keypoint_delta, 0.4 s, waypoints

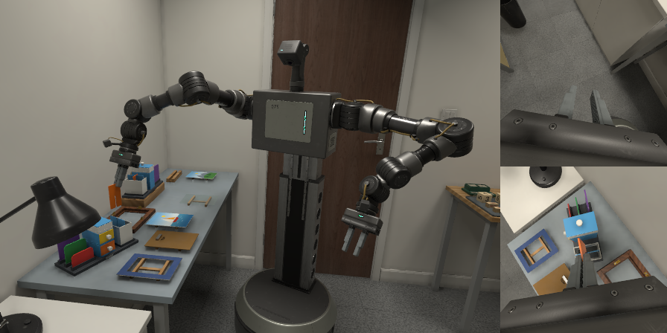R -483 403 1125, -21 90 -38, -87 1 50, 2. L 329 512 877, -39 82 -42, -73 0 69, 26. Base. Camera 1397, 1 28 96, 100 -3 0

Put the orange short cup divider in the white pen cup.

R499582501497501502504501497 L500500500 B500500500
